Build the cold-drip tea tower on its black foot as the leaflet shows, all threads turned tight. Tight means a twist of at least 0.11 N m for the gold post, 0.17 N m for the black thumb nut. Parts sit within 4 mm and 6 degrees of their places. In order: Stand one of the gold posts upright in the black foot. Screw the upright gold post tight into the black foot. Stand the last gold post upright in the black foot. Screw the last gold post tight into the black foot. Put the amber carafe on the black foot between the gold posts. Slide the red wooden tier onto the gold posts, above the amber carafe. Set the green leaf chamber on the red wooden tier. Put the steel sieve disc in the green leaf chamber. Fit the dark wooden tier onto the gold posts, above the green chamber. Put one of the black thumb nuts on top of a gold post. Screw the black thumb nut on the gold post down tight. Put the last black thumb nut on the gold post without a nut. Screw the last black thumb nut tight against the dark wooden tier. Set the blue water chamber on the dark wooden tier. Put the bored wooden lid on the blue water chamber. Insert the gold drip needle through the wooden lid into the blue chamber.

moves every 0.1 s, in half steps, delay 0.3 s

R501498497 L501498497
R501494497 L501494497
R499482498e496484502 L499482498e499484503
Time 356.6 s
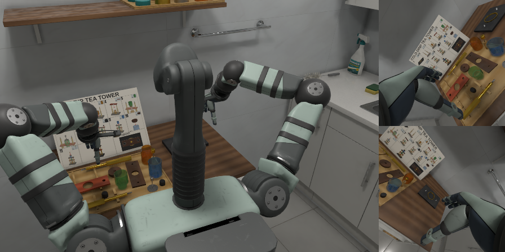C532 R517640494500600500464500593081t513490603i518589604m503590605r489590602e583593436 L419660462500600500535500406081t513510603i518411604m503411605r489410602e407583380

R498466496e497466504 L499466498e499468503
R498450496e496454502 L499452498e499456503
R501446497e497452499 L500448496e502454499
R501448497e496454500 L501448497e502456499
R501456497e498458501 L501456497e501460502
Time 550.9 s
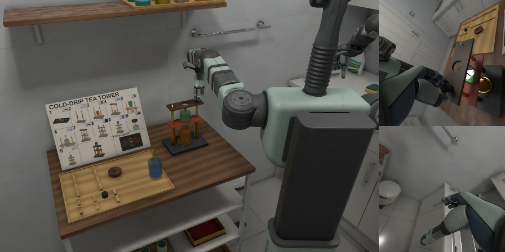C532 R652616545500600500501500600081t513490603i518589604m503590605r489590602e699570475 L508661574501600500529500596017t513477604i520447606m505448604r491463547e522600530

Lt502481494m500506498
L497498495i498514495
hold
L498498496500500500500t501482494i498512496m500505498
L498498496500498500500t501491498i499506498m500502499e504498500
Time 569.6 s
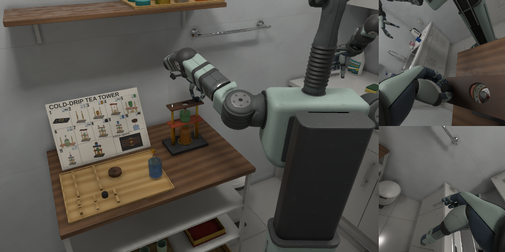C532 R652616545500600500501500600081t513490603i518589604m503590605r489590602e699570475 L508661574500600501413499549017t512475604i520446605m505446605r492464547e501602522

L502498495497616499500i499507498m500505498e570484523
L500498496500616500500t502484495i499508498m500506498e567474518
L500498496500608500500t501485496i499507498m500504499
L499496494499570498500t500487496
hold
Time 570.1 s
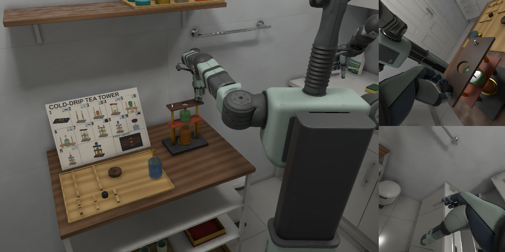C532 R652616545500600500501500600081t513490603i518589604m503590605r489590602e699569475 L508661574501600500497500600017t513476604i520446605m504447604r492464547e518602529

L498498496500504500500t498486495
Lt498484495i499509497m501504498
Lt498487496i499507498
L498498496500496500500t499496499i500502499m500501499
L497498495500492500500t500501500i500499500m499500500
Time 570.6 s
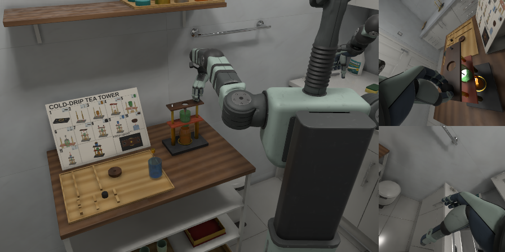C532 R652616545500600500501500600081t513490603i518589604m503590605r489590602e699570475 L508661574501600500537500593017t515476604i520445605m504448605r492464547e522601530

L497498495500490500500m499499500
L498498496500490500500t500501500i500499500
L498500496502490499500m500498500
L500500496502486499500t500502500i500497500m500497500
L500498496501458502500t500504500i500496500m500495500r500501502
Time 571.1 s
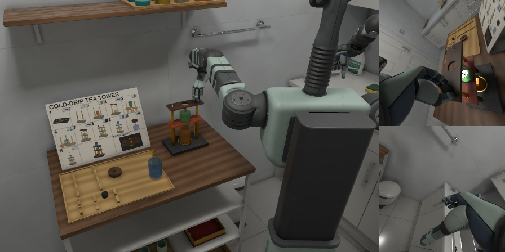C532 R652616545500600500501500600081t513490603i518589604m503590605r489590602e699570475 L508661574501600500532500595020t515478605i520444605m504447605r492464547e521601530

L500498496501428502500t499504499m501495500r500501504
L498500496502412499500t499502500r500502505
L498500496502408499500t499500500r500501505
L498498496501408502500t499499500r500500504
L501498497501416502500m500500501r500500503
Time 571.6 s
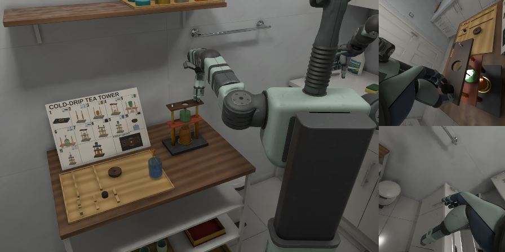C532 R652616545500600500501500600081t513490603i518589604m503590605r489590602e699570475 L509661574500600500495500600029t514482604i520440605m505441605r492465550e516601529

L503498496500446500500
L503498496502478499500
L501498497
hold
hold
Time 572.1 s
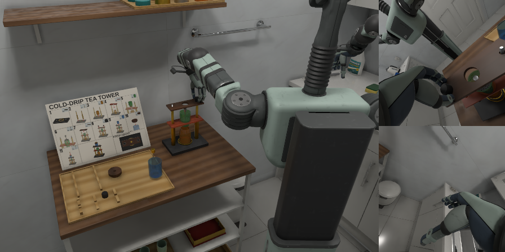C532 R652616544500600500501500600081t513490603i518589604m503590605r489590602e699570475 L509661574500600500436500576029t513482604i520440605m505440606r492466555e508598524

hold
hold
L502498495
hold
hold
L501498497
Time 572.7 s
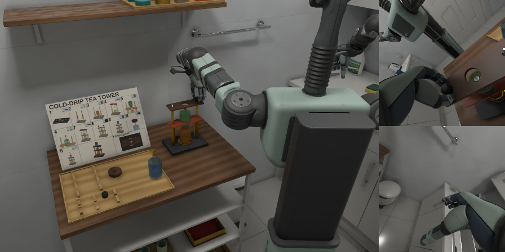C532 R652616545500600500501500600081t513490603i518589604m503590605r489590602e699570475 L509661574500600501435500576029t513482604i520440605m505440606r492466555e507597524

hold
L501498497500502500500t500497500i500503500m500504500
L502500499500506500500t500495500i500505500m500506500
L503500501500510500500m500506500
L502500499500510500500t500498500i500505500m500505499
L503498496500510500500i500501500m500501499
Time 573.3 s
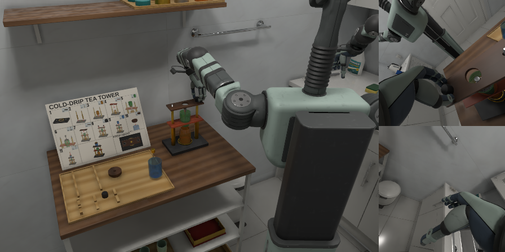C532 R652616545500600500501500600081t513490603i518589604m503590605r489590602e699570475 L509661574500600501437500577024t513479604i520442605m505443606r492466555e508598525

L503498496500510500500t500491498i499504499m500504498r500500499
L501498497500522500500t501482495i499507498m500507497r500500497
L501498497500544500500t502478492i499510497m500510496
L500498496500562500500
L500498496500568500500t500479493i498512496m500510496r500500498
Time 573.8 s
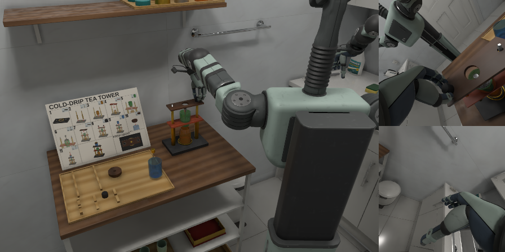C532 R652616545500600500501500600081t513490603i518589604m503590605r489590602e699570475 L509661574501600501446500584017t513476604i520445605m505447605r492466554e510599526

L500498496500568500500t498480493r500500498
L499498494500568500500r500500498
L497498495500568500500i499513496r500500498e534496510
L496498497498570501500
L496498497498554501500t494480493r500500498
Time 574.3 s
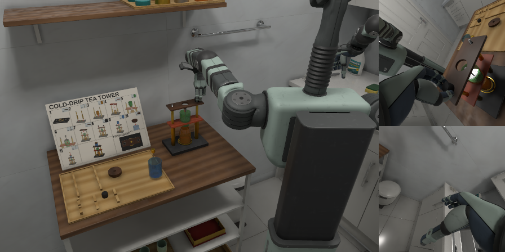C532 R652616545500600500501500600081t513490603i518589604m503590605r489590602e699570475 L509661574501600501501499600015t518475604i519445605m505449604r492466551e518602529

L496498497500528500500
L495498498t492480492m500507497r500499498
Lt491481492m500506497
hold
L495498498500498500500t495490497i500507498m500503498
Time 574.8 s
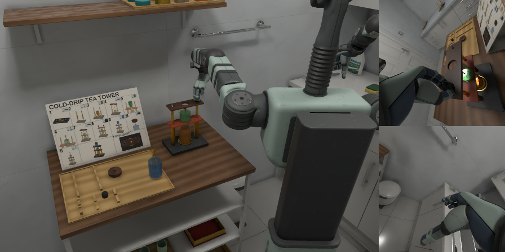C532 R652616545500600500501500600081t513490603i518589604m503590605r489590602e699570475 L509661574501600499537500593015t519475604i519444606m505450604r492466548e523600530

L495498498502494499500t501500500i500501500m500500499r500501501
L495498498503492501500i500499500m500499500
L495498498503490501500t500501500
L496498497500490500500i500499500m500499500
L496498497500488500500t500501500m500499500
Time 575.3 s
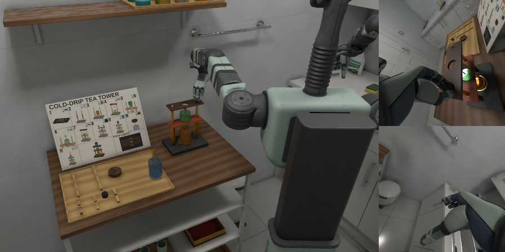C532 R652616545500600500501500600081t513490603i518589604m503590605r489590602e699570475 L509661574501600500534500594018t520476604i519443606m505449604r492466548e522600530

L496498497500468500500t499505500i500496500m500494500
L496500497503434501500t497506500m501491500r500500503
L498500496503406501500t495504500m501490500r500500504
L498500496503396501500i501500499m500495500r500500505
L500498496500420500500t497500500i501502499m500500501r500500504
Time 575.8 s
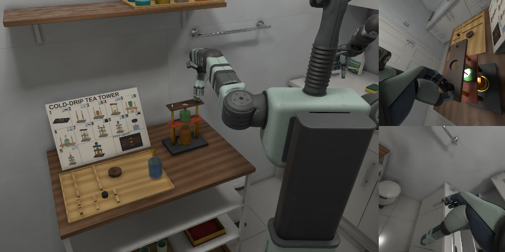C532 R652616545500600500501500600081t513490603i518589604m503590605r489590602e699570475 L509661574501600500517500598024t519479604i519440606m505445605r492466548e521601530

L500498496500458500500t498500500r500500503
hold
hold
hold
hold
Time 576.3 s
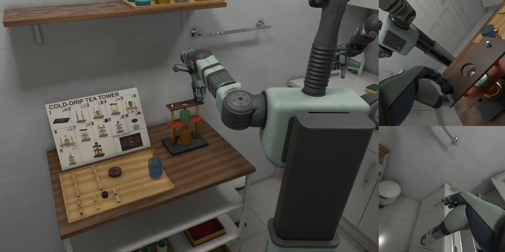C532 R652616544500600500501500600081t513490603i518589604m503590605r489590602e699570475 L509661574501600500456500590030t513482604i520440605m505440606r492466555e512600527

L498498496500504500500t500499500m500503499
L498498496500508500500t500496500i500504500m500506499
L500498496500510500500
L502498495500510500500t499496500i500504500m500505500
L502498495500510500500t499496500i500504500m500504500
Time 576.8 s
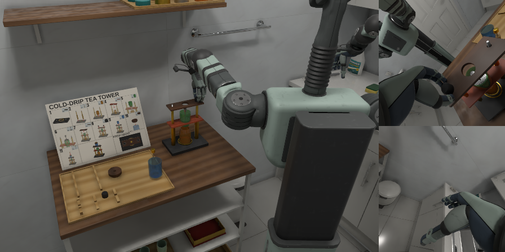C532 R652616545500600500501500600081t513490603i518589604m503590605r489590602e699570475 L509661574500600500458500591026t513481604i520441605m505443605r492466555e512600527

L500498496500514500500t499501500i500504500m500499500
L501500497500534500500t500499500i499500500m500501500
L501500497500554500500t501489497i499503499m500505498r500500499
L501498497500566500500t502478493i499508497m499510496r500500498
L500498496499568498500i499509497r500500497
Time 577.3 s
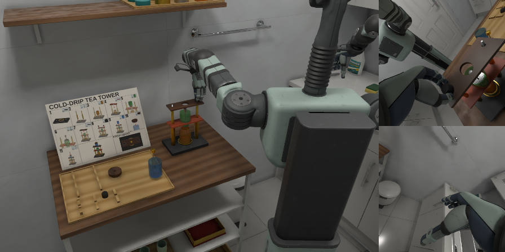C532 R652616545500600500501500600081t513490603i518589604m503590605r489590602e699570475 L509661574501600500473500596021t513479605i520446605m505445605r492466555e514601528

L500498496499568498500t500482494i499510497m500509496
L499498494500564500500t498482494i499511497r500500498
L497498495500540500500t496479492i499513496m500509496r500500498
Lt495476490i498515495m500509496r500500498
L495498498500502500500t494475490i498516495r500500498
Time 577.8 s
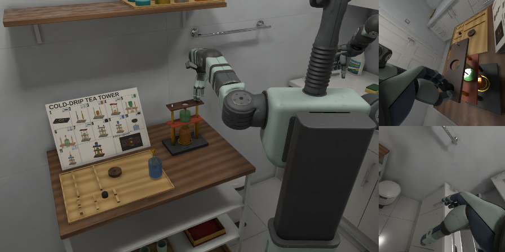C532 R652616545500600500501500600081t513490603i518589604m503590605r489590602e699570475 L509661574501600500526500597016t518475604i520444605m505449604r492466552e520601530

Lt493475490r500500498
Lt497482493i499512496m500507497
L495498498500496500500t498494498i500504499m500502499r500500501
L495498498502492499500t500501500i500499500m500499500
L495498498503490501500
L496498497501490502500t499501500i500499500m500499500
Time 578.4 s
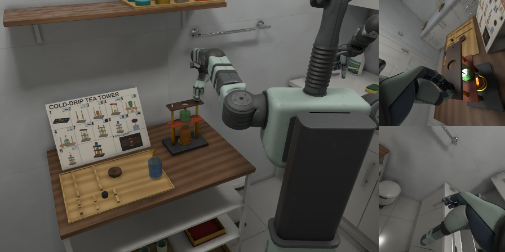C532 R652616545500600500501500600081t513490603i518589604m503590605r489590602e699570475 L509661574501600499536500593016t519475604i519444605m505450604r492466549e523600530

L496498497500490500500m500499500
L496498497502484499500t500502500i500497500m500497500
L498498496503454501500t500504500i500496500m500495500
L498500496503422501500i500497500m500496499
L498500496500404500500t499502500i500500499m500497500
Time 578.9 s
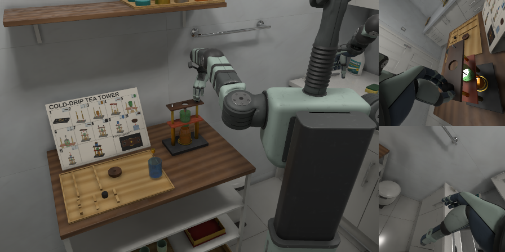C532 R652616545500600500501500600081t513490603i518589604m503590605r489590602e699570475 L509661574501600500528500596021t519478604i519442605m505447605r492466550e521600530

L498500496500408500500t497501500i501501500m500496500r500500503
L500498496500442500500t496501500r500500504
L500496496501478502500t496501500r500500504
L503498496t497501500m501499501
Lt498500500
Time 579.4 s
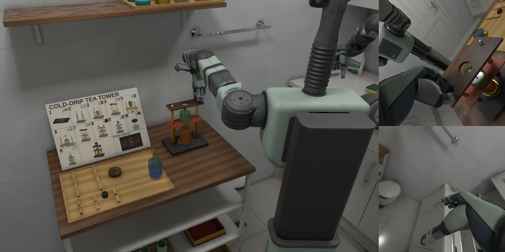C532 R652616545500600500501500600081t513490603i518589604m503590605r489590602e699570475 L509661574501600500463500593028t517481604i519440605m505442604r492466552e514601528

hold
Lt499500500
L498498496502502499500t499497500i500504500m500504500r500500501
L500498496502506499500t499496500i500505500m500505500
L501498497500508500500t500496500i500506500m500505500
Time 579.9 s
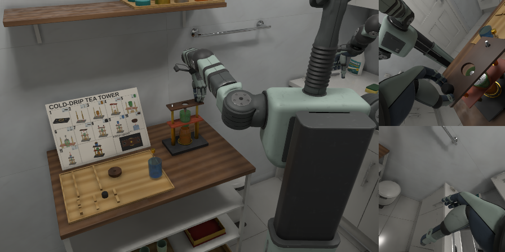C532 R652616545500600500501500600081t513490603i518589604m503590605r489590602e699570475 L509661574500600500459500591029t513481604i520440605m506440605r492466555e513600527

L501498497500510500500t500496500i500506500m500505500
L501500497500510500500i500503499m500502499
L500498496500510500500t501488497i499506498m499505498r500500498
L500500496500522500500t502480494i498509497m499508496
L501498497500542500500t501479493i498510497m499509496r500500497
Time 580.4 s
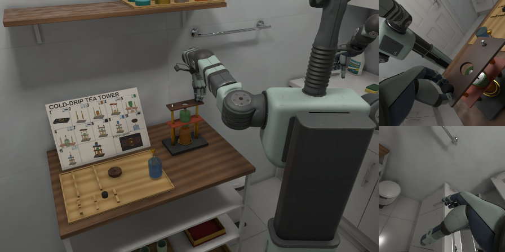C532 R652616545500600500501500600081t513490603i518589604m503590605r489590602e699570475 L509661574500600501465499594020t513478605i520445606m506446606r492466556e513600528

L503498496499560498500t501478492i498512496m500511496
L502498495499566498500t500477491i499514495r500500498
L500498496500564500500t499479492r500500498
L498498496500566500500t498478491r500500498
L496498496500552500500t496475490i498516494m500508496r500500498
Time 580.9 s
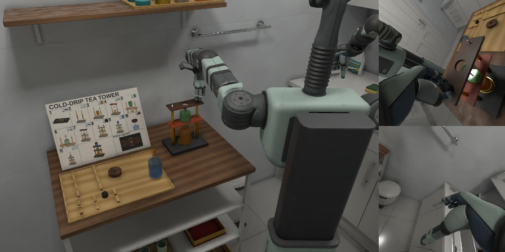C532 R652616545500600500501500600081t513490603i518589604m503590605r489590602e699570475 L509661574501600500503500600016t516475604i520445605m505449604r492466552e518601529

L495498498500526500500t495474489i497518494m500508496r500500498
Lt493475490m500507497r500500498
Lt492477490i498515495m500506497r500499498
Lt491479491i499515495m500505497
Lt495489497i500508498m500503499
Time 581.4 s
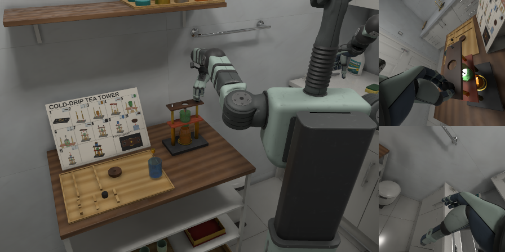C532 R652616544500600500501500600081t513490603i518589604m503590605r489590602e699570475 L510661574501600500537500593014t519474604i519444606m505451604r492466549e523600530

L494496496t501500500i500501500m501500500r500501501
Lt501501500i500499500m500499500
L494494496
L495488498t499500500m500499500
L496476497i500499500m500499500
L491464491501490502500t499504499i500495499m500495499
L484460481501472502500t496508499i500493499m501490499r500500503
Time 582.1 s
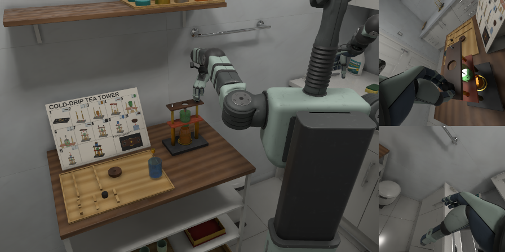C532 R652616545500600500501500600081t513490603i518589604m503590605r489590602e699570475 L509661574501600500537500593018t519477604i519442606m505449605r492466549e523600530

L474468470500454500500t495507500i501496500r500500504
L465480461500440500500t496504501i501499500m500494501r500500504
L459488458501434502500t497501501r500500504
L459490458501432502500
L461492457503434501500
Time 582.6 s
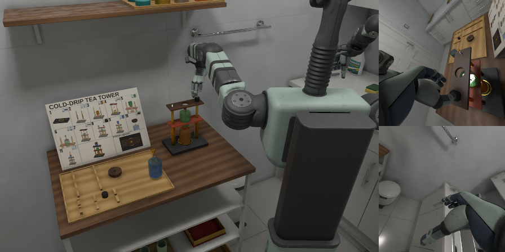C532 R652616545500600500501500600081t513490603i518589604m503590605r489590602e699570475 L505653570501600500516500599034t515484604i519436605m505438605r492467552e516592526

L463494456502434499500
L463496456500434500500
L461498457500434500500
L461498457501434502500
L463500456501434502500
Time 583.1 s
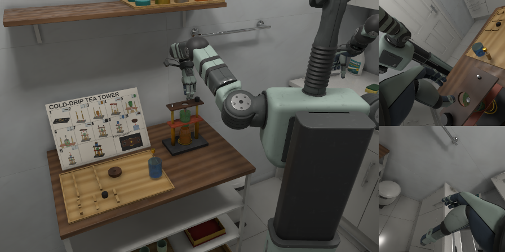C532 R652616545500600500501500600081t513490603i518589604m503590605r489590602e699570475 L496651561500600501462499593035t513484605i520437605m505437605r492467555e505586518

L464500455501434502500
L463502456501434502500
L463504456501434502500
L464506455500434500500
L464506455502434499500
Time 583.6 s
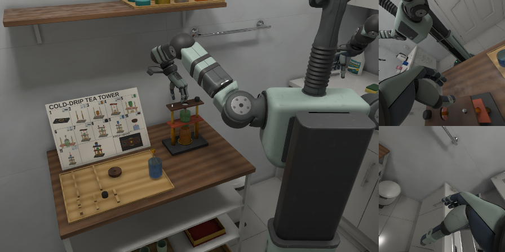C532 R652616545500600500501500600081t513490603i518589604m503590605r489590602e699570475 L486652549500600500414500550035t513484605i520437605m505437605r492467555e491578502

L464508455503434501500
L464510455501434502500e478482428
L465512457501434502500e480486429
L465514457501434502500e488486441
L465514457501434502500e502482459
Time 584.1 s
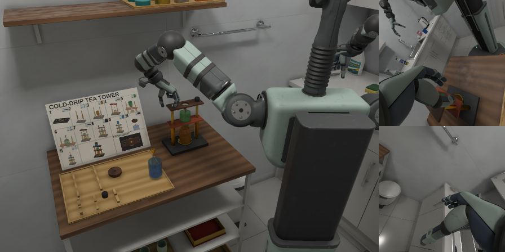C532 R651616545500600500501500600081t513490603i518589604m503590605r489590602e699570475 L476655539500600500400500493035t513484605i520437605m505437605r492467555e484573484

L467516456503434501500e511480477
L468516458503436501500e515480490
L468518458501434502500e515482499
L468518458501434502500e515486508
L468520458503436501500e516490519
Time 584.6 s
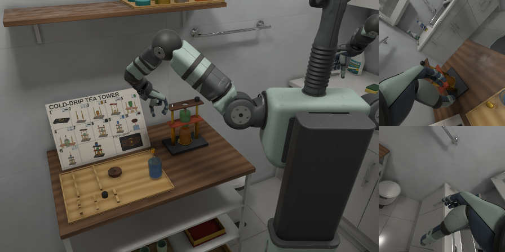C532 R651616544500600500501500600081t513490603i518589604m503590605r489590602e699570475 L468659529500600500418500443035t513484605i520437605m505437605r492467555e483569474

L469522460503434501500e514496529
L465526457503434501500e509502536
L463530452501434502500e502512539
L453538441500448500500e485532541
L441548431500470500500e459558525
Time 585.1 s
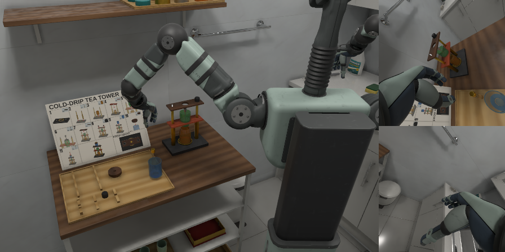C532 R652616545500600500501500600081t513490603i518589604m503590605r489590602e699570475 L459665518500600500469500405035t513484605i520437605m505437605r492467555e488566479

L430558421501488502500e438572488
L426564418e433582464
L427566416e436590456
L429566415e442594446
L428564418500500500500e449598434
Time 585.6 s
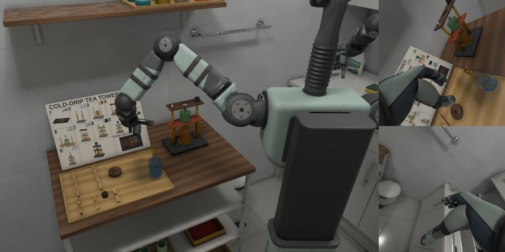C532 R652616545500600500501500600081t513490603i518589604m503590605r489590602e699569475 L444678502500600499502499400035t513484605i520437605m505437605r492467555e477580480

L428564422
L438556430
L459540453
L474528470
L479522479
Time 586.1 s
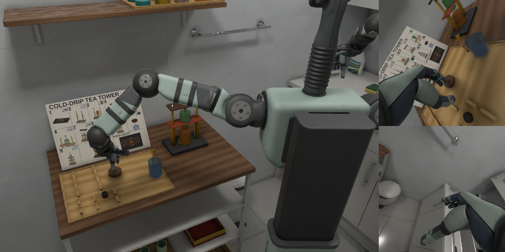C532 R651616545500600500501500600081t513490603i518589604m503590605r489590602e699570475 L425696481501600500502500400035t513484605i520437605m505437605r492467555e465606464

L479524479
L482526482500502500500
L494530487
L501532493
L499520498
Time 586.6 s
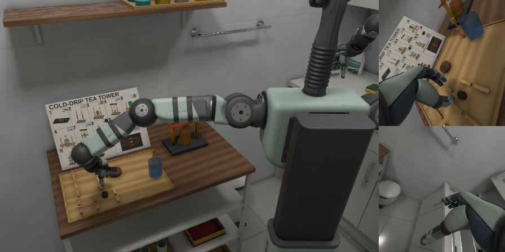C532 R652616545500600500501500600081t513490603i518589604m503590605r489590602e699570475 L418703474500600500502500400035t513484605i520437605m505437605r492467555e464620457

hold
hold
L502498499
hold
hold
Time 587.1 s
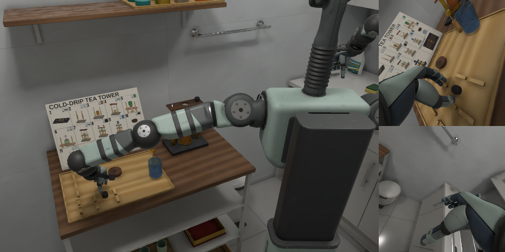C532 R651616545500600500501500600081t513490603i518589604m503590605r489590602e699570475 L416709472500600499502499400035t513484605i520437605m505437605r492467555e466632449

hold
hold
L504512503
L501528506502500499500e513536480
L500534504e518546478
L496532502504498498500
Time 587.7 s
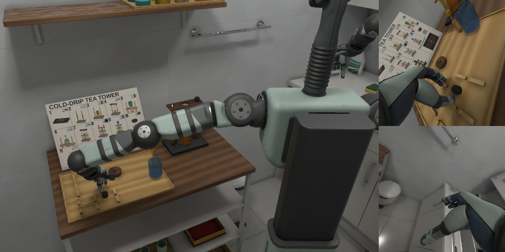C532 R651616545500600500501500600081t513490603i518589604m503590605r489590602e699569475 L416709472500600500502500400035t513484605i520437605m505437605r492467555e466633449

L498532501
L501532502
L501522502
hold
hold
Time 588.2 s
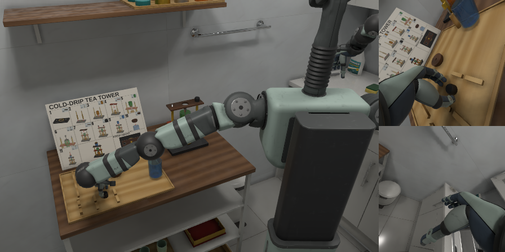C532 R651616544500600500501500600081t513490603i518589604m503590605r489590602e699569475 L416718474501600501502501400035t513484605i520437605m505437605r492467555e470643446

hold
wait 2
L503498501
hold
L503496501
hold
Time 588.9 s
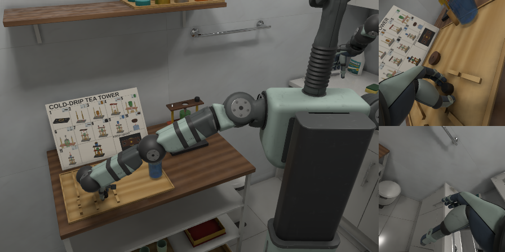C532 R651616545500600500501500600081t513490603i518589604m503590605r489590602e699570475 L416720474501600501502501400035t513484605i520437605m505437605r492467555e470644446

L504498498
Lt500498500i500501500m500501500
Lt500494500i500504500m500505500
L502498499t500494500i500505500
Lt500494500i500505500m500505500
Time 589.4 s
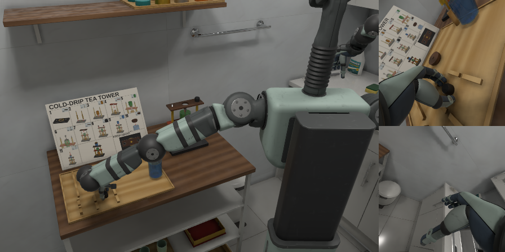C532 R651616545500600500501500600081t513490603i518589604m503590605r489590602e699569475 L416720474501600501502501400035t513484605i520437605m505437605r492467555e470643446

Lt500495500i500505500m501505500
Lt500495500i500505500m501505500
Lt499500500i500501500m500505500
Li500499500
Lt501491498i499504499m500503499
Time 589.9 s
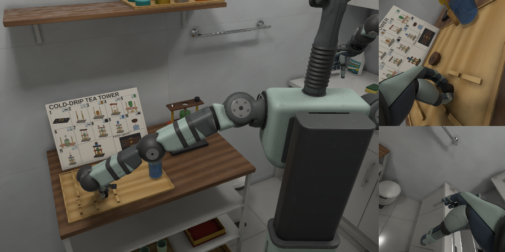C532 R651616545500600500501500600081t513490603i518589604m503590605r489590602e699569475 L416720475501600501502501400022t513477605i520443605m505443605r492467555e470643446

Lt502483495i499507498m500505497r500500498
Lt501486496m500504498
L502486499t501487496r500500497
L503472501t501487496i499508498m500505498e483456511
L508462512500496500500r500500498
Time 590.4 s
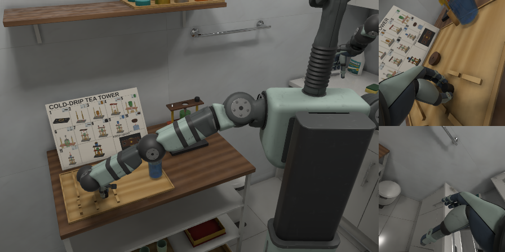C532 R651616545500600500501500600081t513490603i518589604m503590605r489590602e699569475 L416720474501600501502501400017t513475605i520444605m505447605r492467554e470643446

L513458518500488500500r500500498
L512454521500480500500t502487496m499506497r500500498
L516456523500478500500t502486495i499509497m499507497r500500498
L523456533500472500500t502485495r500500498
L531452545500464500500r500499498
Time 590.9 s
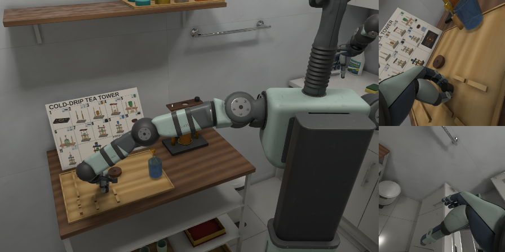C532 R651616544500600500501500600081t513490603i518589604m503590605r489590602e699570475 L417714476501600501506501400017t512474604i520444605m506446605r492467551e465628453

L537448556502456499500t502483494i498510497
L545444569503448501500t502482494m500507497
L554436578503440501500r500499499
L564436580500438500500
L569436580500436500500
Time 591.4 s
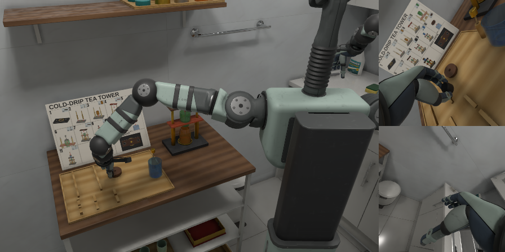C532 R651616545500600500501500600081t513490603i518589604m503590605r489590602e699570475 L424700488500600501538501408016t512474604i520444605m505447605r492466548e469599479

L570440579502438499500
L572442578502438499500i499511497r499499499
L574444577502436499500
L573446575502436499500
L571446576502436499500
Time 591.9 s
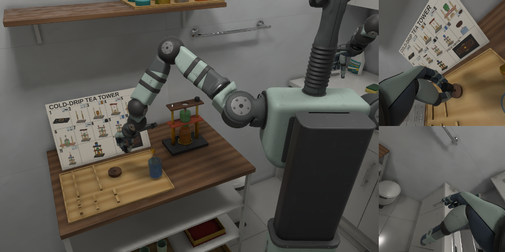C532 R652616545500600500501500600081t513490603i518589604m503590605r489590602e699569475 L440685509500600501581501442016t512474604i520444605m505447605r492465547e495575503

L571446576500436500500
L570444577500436500500
L567442581503434501500
L562442581503434501500
L562442583502434499500t504482494
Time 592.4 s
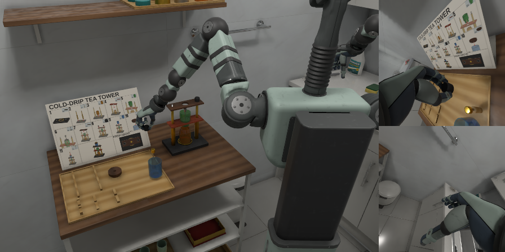C532 R652616545500600500501500600081t513490603i518589604m503590605r489590602e699569475 L459671529500600500600500494016t512474604i521445605m505447605r491464546e531568515

L559442582501436497500
L557444579501438497500
L548466565499448498500
L536494549499460498500
L517518525500478500500
